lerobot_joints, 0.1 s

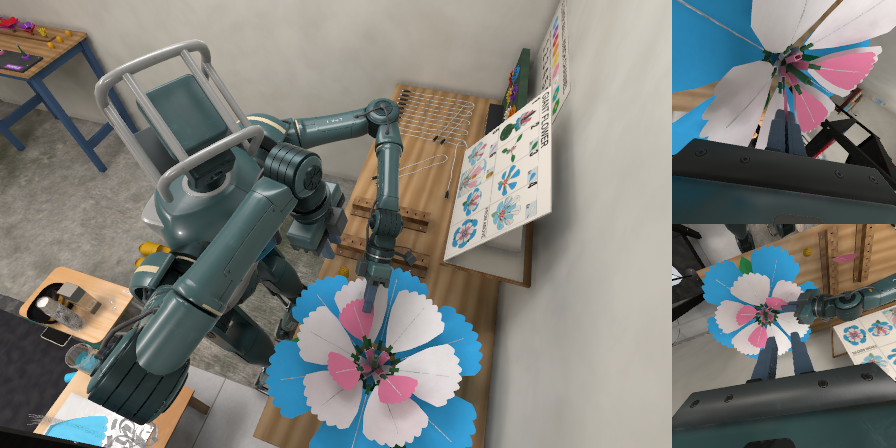R joints 147 35 -97 104 -45 94 -101, 327 -95 1319, 17 11 -98, 11 99 13, 20. L joints 96 30 -105 110 -72 34 86, 395 -63 1028, -3 -71 -71, 31 -68 66, 1. Torso joints 442. Base. Camera 453 -434 1877, -19 56 -81, 96 28 -3
{"right_j1.pos": 147.5, "right_j2.pos": 34.9, "right_j3.pos": -97.2, "right_j4.pos": 104.5, "right_j5.pos": -45.1, "right_j6.pos": 93.9, "right_j7.pos": -101.3, "right_grip.pos": 18, "left_j1.pos": 96.3, "left_j2.pos": 29.9, "left_j3.pos": -105.1, "left_j4.pos": 109.9, "left_j5.pos": -71.8, "left_j6.pos": 33.9, "left_j7.pos": 86.2, "left_grip.pos": 1, "t1.pos": 441.9, "forward.pos": 0.0, "left.pos": 0.0, "turn_left.pos": 0.0}

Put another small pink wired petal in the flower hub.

{"right_j1.pos": 147.5, "right_j2.pos": 34.9, "right_j3.pos": -97.2, "right_j4.pos": 104.5, "right_j5.pos": -45.1, "right_j6.pos": 93.9, "right_j7.pos": -101.3, "right_grip.pos": 18, "left_j1.pos": 95.7, "left_j2.pos": 29.7, "left_j3.pos": -105.6, "left_j4.pos": 109.7, "left_j5.pos": -72.6, "left_j6.pos": 33.0, "left_j7.pos": 86.1, "left_grip.pos": 0, "t1.pos": 441.9, "forward.pos": -0.1, "left.pos": 0.0, "turn_left.pos": 0.0}
